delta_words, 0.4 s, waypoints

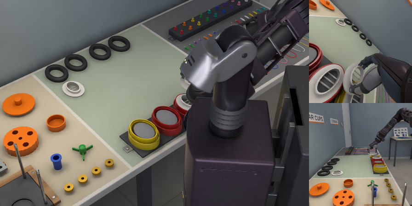R 112 977 1186, 0 100 0, -65 0 76, 55, tips 13 5 105, 20 74 106, 5 73 105, -8 34 48, -18 34 44. Base. Camera 1061, -1 67 74, 100 1 0

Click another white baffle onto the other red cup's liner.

R right 0 close 15t501512499i500494500m500495500r500500500l500500500 B525540500
